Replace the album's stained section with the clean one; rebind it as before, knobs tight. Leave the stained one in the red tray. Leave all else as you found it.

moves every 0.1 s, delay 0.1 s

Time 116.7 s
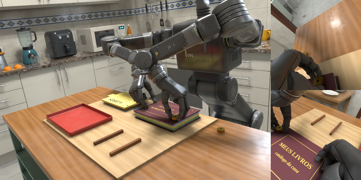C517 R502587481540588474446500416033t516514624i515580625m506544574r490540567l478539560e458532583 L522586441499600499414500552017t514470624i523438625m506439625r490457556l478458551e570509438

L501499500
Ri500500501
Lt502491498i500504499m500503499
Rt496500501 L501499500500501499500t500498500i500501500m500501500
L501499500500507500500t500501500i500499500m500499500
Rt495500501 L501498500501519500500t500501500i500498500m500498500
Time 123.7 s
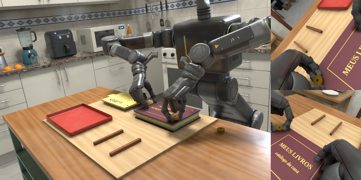C517 R503587481540588475446500416033t515514625i515580626m506544574r490540567l478539560e458532583 L522586441501600500591499542017t515469624i524437625m506437624r490458556l478458551e615514423

L499499499500446500500
L499499499500444500500
L500499499499444500500e447496510
L500499499499444499500e446493515
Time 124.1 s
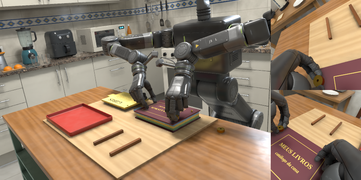C517 R502587481540588475446500416033t515514625i515580626m506544574r490540567l478539560e458532583 L522586441500600501534499594017t515470624i524438625m506437624r490458556l478458551e596515425

L500499499500444499500e450497517
L501499499500444499500e457495518
Rt496498499 L501499499500444499500e460490521
L501499499500445499500e466484522
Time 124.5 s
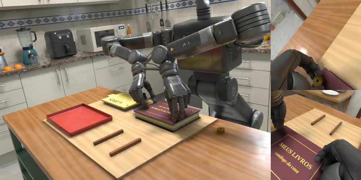C517 R502587481540588474446500416033t516514624i515580626m506544574r490540567l478539560e458532583 L522586441500600501454499589017t514470624i524438625m506437624r490458556l478458551e578513432

L502499500500452500500e475486518
Ri499500499e500502500 L502498500500462500500e482489515
L502499500500477500500
Rt496500500
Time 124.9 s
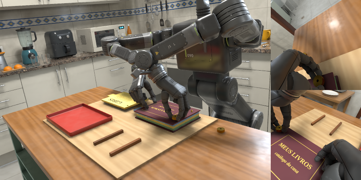C517 R502587481540588474446500416034t516513624i515580625m506544574r490540567l478539560e458532583 L522586441500600500416500554017t514470624i524438625m506437624r490458556l478458551e570509438

L502499500501498500500t502488497i499504499m500503499r500499500
Rt496500501 Lt503486497m500504499
Rt496500501i500500501 Lt502489497m500503499
L501499500500501500500t500496499i500502499m500501499
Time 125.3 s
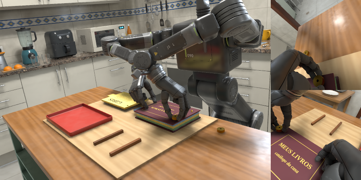C517 R502587481540588474446500416033t516514624i515580625m506544574r490540567l478539560e458532583 L522586441500600500414500551018t515470624i524438625m506437625r490457556l478458550e570509438

Rt496500500 L501499499500505500500t500501500i500500499m500500499r500501500
L501498499501516500500t500501500i500499500m500499500e505491500
L501498500501528500500t500502500i500498500m500498500
L501498500500541500500t500502499i500497500m500497500
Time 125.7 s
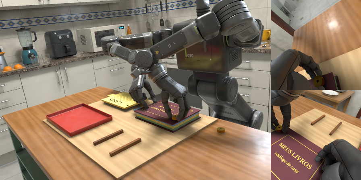C517 R502587481540588474446500416033t516514625i515580626m506544574r490540567l478539560e458532583 L522585440500600500427500569022t515472625i524436625m507436624r490458556l478458550e571506438

L501498500500550500500t500504499i500496500m500496500
L501498500500555500500t500503500i500496500r500501502l500501501e530486489
L501499500500556500500m500498501r500503503l500501503
L501499500500555500500i500498501m500498501r500501506l501502506
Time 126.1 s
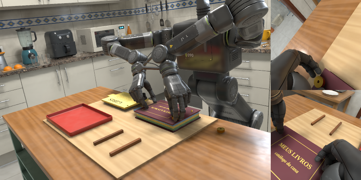C517 R502587481540588474446500416033t516514624i515580626m506544574r490540567l478539560e458532583 L522585440501600500496500600029t514476624i524432625m507432625r490459558l478459552e583501434

L501499500501555500500l501501504e551509479
L501499500501554500500r500500503
L501499500501552501500r500500502l500500502e554522483
L500499500500550501500r500500502
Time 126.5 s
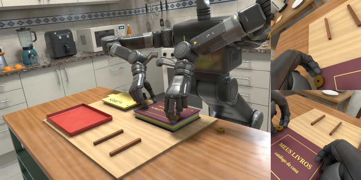C517 R502587481540588474446500416033t516514624i515580626m506544574r490540567l478539560e458532583 L522585441501600500562499579031t514476624i524431626m507430625r490460562l478460556e599504428

Rt496500500 L501500499500547501500r500500502
L501499499501542500500r500500502l500500502
Ri501500499 L500499500501536500500r500500502
L499499500500532501500l501500501
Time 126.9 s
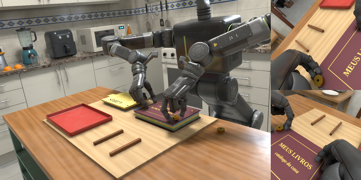C517 R502587481540588474446500416033t515514624i515580625m506544574r490540567l478539560e458532583 L522585441501600500598499518031t514476624i524431626m507430625r490460565l478460559e617510425

L499499499500531501500e506509498
Ri500500501 L500499499500532500500l501501501e505522495
Ri499500501 L500499500500533500500e502534494
L501499501500533500500e499537494
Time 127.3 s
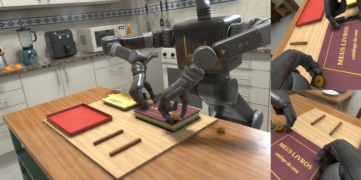C517 R502587481540588475446500416033t515514624i515580626m506544574r490540567l478539560e458532583 L522585440501600500596499473031t514476624i524431626m507430625r490460566l479461560e619518423

L501499501500537500500e491536496
L501500501500545500500
L500499501500551501500
L499499501500555501500
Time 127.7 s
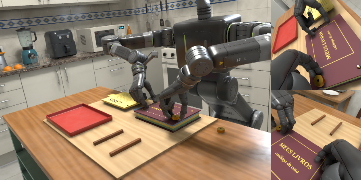C517 R503587481540588475446500416033t515514625i515580626m506544574r490540567l478539560e458532583 L522585440500600499562499422031t514476624i524431626m507430625r490460566l479461560e611530422

L499499501500556500500
L500499501500556500500e447503509
Ri500501499 L500499501499556500500e448495513
Rt497500499 L500499500499556500500
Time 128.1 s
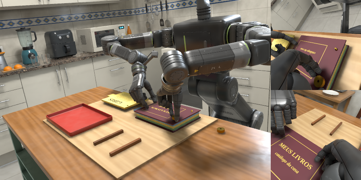C517 R502587481540588475446500416033t515513625i515580625m506544574r490540567l478539560e458532583 L522585441499600501485500401031t514476624i524431626m507430625r490460566l479461560e590532425

L500498500499556500500e455489518
L501500500498556499500e461482518
Rt496500500i500500501 L501499500498553500500e469476517
L501500499498546500500
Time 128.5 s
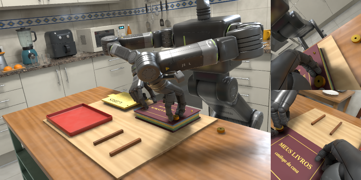C517 R502587481540588474446500416034t516513624i515581625m506544574r490540567l478539560e458532583 L522586441499600501418500442031t514476624i524431626m507430625r490460566l479461560e574526432

L501499499499534500500e487486509
L501501500499517499500
Rt496500500 L501499499499505500500
Ri500499500
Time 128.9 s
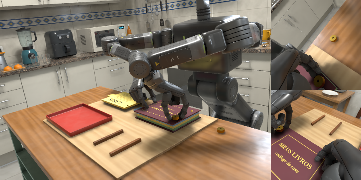C517 R502587481540588474446500416034t516513624i515580626m506544574r490540567l478539560e458532583 L522586441500600500404500470031t514476624i524431626m507430625r490460566l479461560e571522434

hold
Rt496501500 Lt501496500i500506500m500505500
L500500501500499500500t501495500
Li500507500m500505500
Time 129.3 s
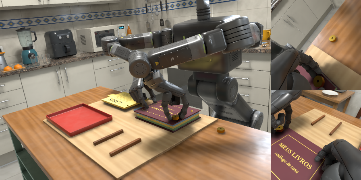C517 R502587481540588474446500416034t515513624i515580626m506544574r490540567l478539560e458532583 L522586440499600500405499470024t515473624i524435626m507434625r490460566l479461560e571522434

Rt496501501 L501499500500498500500t500496500i500505500m500505500
L501499500500498500500t500496500m500505500
L501499500500497500500t500497499i499503499m500501499l500500499
Rt496501500 L501499500500492500500t501492498i499504498m500502498r500500497l500500498
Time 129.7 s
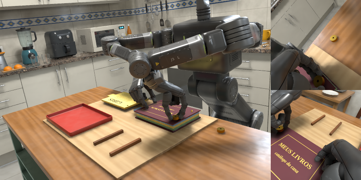C517 R502587481540588474446500416033t516514625i515580626m506544574r490540567l478539560e458532583 L522586441500600500406500467019t515471625i524438626m507437626r490460566l479461560e571522434

L500499500500481500500t501490497i499505498m499504498l501500497
L500499500500468500500r500500497e511504494
L501499500500455501500t501490497i499506498m500506498r500500497l501499497e519501489
Rt496500499 L501499501500447501500i499507498m500506498r500500497
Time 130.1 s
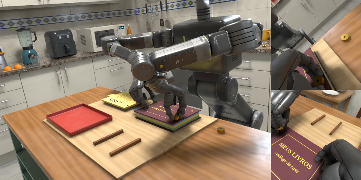C517 R502587481540588475446500416033t516514625i515580626m506544574r490540567l478539560e458532583 L522586440500600499429499430017t515470624i524438625m506437625r490460562l479461556e576524432

L501499501500445500500r500500497l500500498e536502483
L501499500500445500500t502489497r500500497l500500498
Ri500501500 L500499500500445500500l500500498e547497485
L500499500500445501500t502487497i498507498m500506498r500499497l500499498
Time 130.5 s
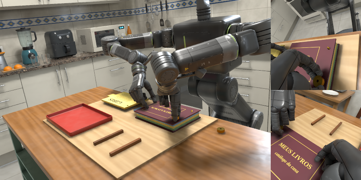C517 R502587481540588474446500416033t515513624i515579626m506544574r490540567l478539560e458532583 L522586440500600499501499400017t515470624i524439625m506437625r490460559l479460553e593524425

L501499500500444501500t502486496m500507497l500499498e551492491
L501499500500446500500
L500499500500448500500r500499499l500499499e540484499
L500499500500452501500
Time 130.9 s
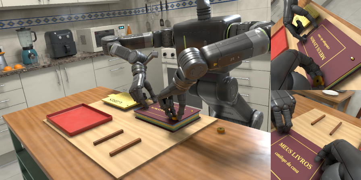C517 R502587481540588474446500416033t515514624i515580625m506544574r490540567l478539560e458532583 L522586441501600500572499431017t515470624i524439626m507437625r490459557l478459551e612519422

L500499500499460501500e520477504
L500499500500468500500r499498499
Ri499501500 L500499500500471500500e501472507
Rt496500501 L500500500500472500500
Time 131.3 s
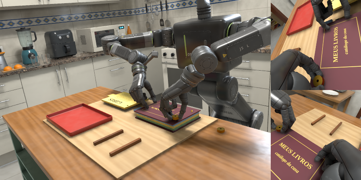C517 R503587481540588474446500416033t515514624i515580625m506544574r490540567l478539560e459532583 L522586441501600500596499471017t515469624i524439626m507437625r490458556l478458551e617512424

L501499500500473500500e498485505
L501499500500473499500e501501500
L500500500500472500500e501514496
Ri501500500 L500500500500471500500e500519494
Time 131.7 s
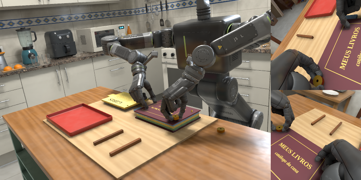C517 R502587481540588475446500416033t515514625i514581625m506544574r490540567l478539560e458532583 L522586441501600500599499514017t515469624i524439626m507437625r490457556l478458551e616508425

L501499500500463500500e491523494
Rt496499499 L500499499499453500500e477519495
Rt497499499 L500499499499447500500
L500499500500445500500e450496506
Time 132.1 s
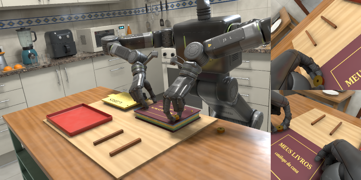C517 R502587481540588475446500416033t515514624i515581626m506544574r490540567l478539560e458532583 L522586441500600501571499571017t515470624i524439626m507437625r490457556l478458551e608515423

L500499499500445500500
Ri499499500 L501499499499444499500e448495513
L501499500499443499500e450496516
L501499500500444499500
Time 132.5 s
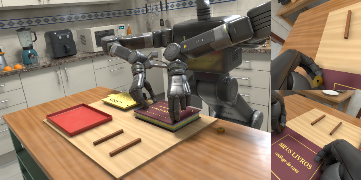C517 R502587481540588474446500416033t516513624i515580625m506544574r490540567l478539560e458532583 L522586440500600501497499600017t515470624i524439625m507438625r490457556l478458551e586513429

L501499500500444500500e462496518
Rt496500500 L501499500500445500500e466486521
L501499500500452499500e472485520
L501499500500460500500e481493513
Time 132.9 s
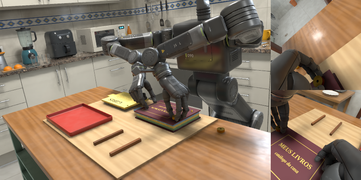C517 R502587481540588474446500416034t515513624i515580626m506544574r490540567l478539560e458532583 L522586440500600501427500569017t515470624i524439625m507438625r490457556l478458551e572509436

L501498501500475500500
L501499501500490500500
L501499500
hold
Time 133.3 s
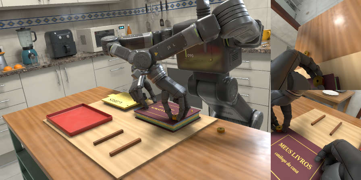C517 R502587481540588474446500416033t515513624i515580625m506544574r490540567l478539560e458532583 L522586440500600500414500551017t515470624i524439625m507437625r490457556l478458551e570509438

Lt502488497i499506498m499506498
Lt501495499i500503499m500502499
L501499501500502500500t500501500i500499500m500499500
Rt496501500 L501498501500513500500t500501500
Ri500500499 L501498500500526500500t500502500i499498500m500498500
L501498500500539500500t500502500i500498500m500498500e514489495
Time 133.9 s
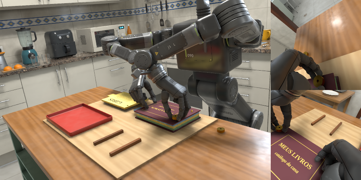C517 R502587481540588474446500416033t515513624i515580625m506544574r490540567l478539560e458532583 L522585441500600500418500558020t515472624i524438626m507436625r490457556l478458551e571509438

L501498500500549500500t500504500i500495500m500495500
Ri500501500 L501498500500554500500t500505500i500494500r500501502l500501504e529484490
Ri500500501 L501499500500555500500t500502500m500497500r500502506l500501503
Ri500500501 L500499500500555500500r500501504l501502506
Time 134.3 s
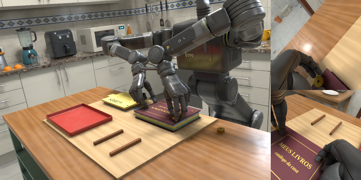C517 R502587481540588475446500416033t516514624i515580625m506544574r490540567l478539560e458532583 L522585440500600500482500598030t515476624i524432626m507431625r490458557l478459553e583503433

L501499500500555500500m500499500r501503504l501501504e547497484
L501499500501555500500r500502504l500500503e553509482
L501499501501555500500l500500502
L501500500500552501500r500500502
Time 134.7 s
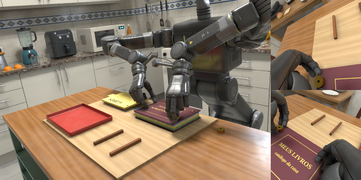C517 R502587481540588474446500416033t516514624i515580625m506544574r490540567l478539560e458532583 L522585441501600501559499581031t515476624i524431626m507430625r490461563l478460558e604506426

L501499499500548501500r500499502
L501499499501543500500l501500501
L500499499501536500500e517500500
L499499499501532501500
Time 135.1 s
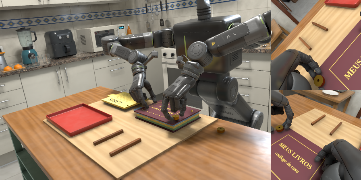C517 R502587481540588474446500416033t515514624i515580625m506544574r490540567l478539560e458532583 L522585441501600500597499525031t515476624i524431626m507430625r490460565l479461559e616508425

L499499500500530501500
Ri500501500 L500499499500530500500
L500500500500531500500
Rt496500501 L500500500500531500500
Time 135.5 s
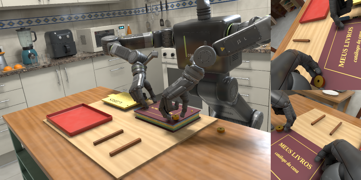C517 R502587481540588474446500416033t515514624i515580626m506544574r490540567l478539560e458532583 L522585440501600500599499487031t515476624i524431626m507430625r490460566l479460559e618510425

L500499501500532500500
Rt496500500 L501499501500538500500
L501499501500544501500e476520497
Ri500499500 L500499501500549501500
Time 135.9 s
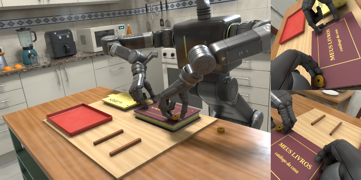C517 R502586481540588475446500416033t515514625i515581625m506544574r490540567l478539560e458532583 L522585440501600500581499442031t515476624i524431626m507430625r490460566l479460559e615520422

L499499501500553500500e456511503
L500499501500555500500
Rt497500500 L500499501500556500500e448502512
L501499501499556500500
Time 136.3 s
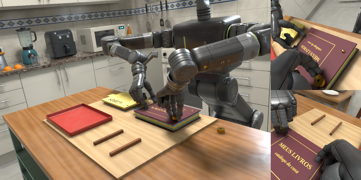C517 R502587481540588475446500416034t515513625i515580626m506544574r490540567l478539560e458532583 L522585440500600500510500400031t515476624i524431626m507430625r490460566l479460559e593525424

L500499501499556500500
L501501501499556499500e457499518
L501501500499557499500
L501500499498551500500
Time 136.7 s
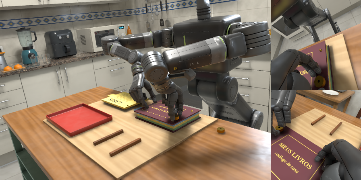C517 R502587481540588475446500416033t516513625i515580626m506544574r490540567l478539560e458532583 L522585441499600501434500425031t515476624i524431626m507430625r490460566l479460559e576525431

L500500499498543500500e482488512
L501500499499529500500e487484509
L501500500499513500500
hold
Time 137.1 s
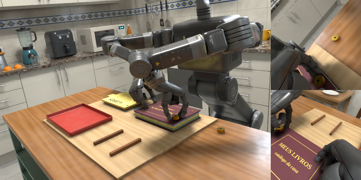C517 R502587481540588474446500416033t516514625i515580626m506544574r490540567l478539560e458532583 L522585440499600500405500467031t515476624i524431626m507430625r490460566l479460559e571521434

Rt496499499
Li500502500
Lt500495500i500506500m500506500
Rt496500500 L501499500500499500500i500506500m500510500
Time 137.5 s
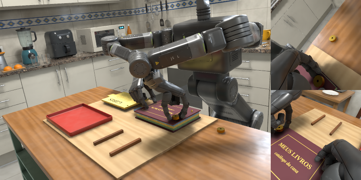C517 R502587481540588474446500416034t516513624i515580625m506544574r490540567l478539560e458532583 L522586440499600500404499470031t515476624i524431626m507430625r490460566l479460559e571521435

Ri500501500 L501499500500498500500i500506499m500505500
Lt500496500i500505500m500502500
L500499500500498500500t500501500i500501500
Rt495500500 L500499500500497500500t500495498i499503499m499505498l500500499
